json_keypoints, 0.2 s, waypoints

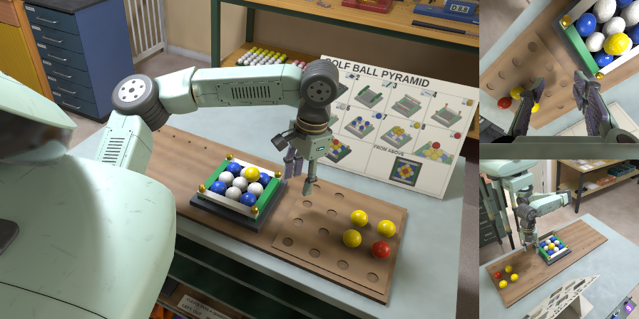R 591 -317 131, 0 1 -100, 80 61 0, 52. Base. Camera -51 -296 703, 75 14 -64, 22 -98 4
{"arm": {"points": [591.7, -317.7, 250.8, 563.0, -338.3, 130.7, 620.0, -295.0, 131.0]}, "base": [0.0, 0.0, 0.000]}

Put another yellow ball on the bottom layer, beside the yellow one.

{"arm": {"points": [554.0, -408.7, 232.4, 528.0, -433.0, 112.3, 579.6, -383.4, 112.5]}, "base": [-0.5, 0.4, 0.000]}
